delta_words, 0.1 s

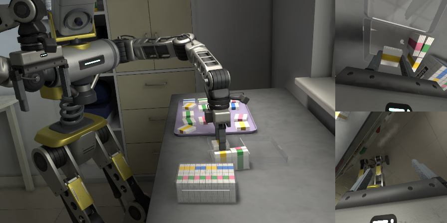R -312 210 770, 0 100 0, -57 0 -82, 110. L 132 457 971, 0 100 0, 3 -1 -100, 48. Base. Camera 518, -3 33 94, 100 8 0

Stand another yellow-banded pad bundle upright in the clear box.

R right 0 L right 2 up 29 away 35 cw 1 close 1 B500500500
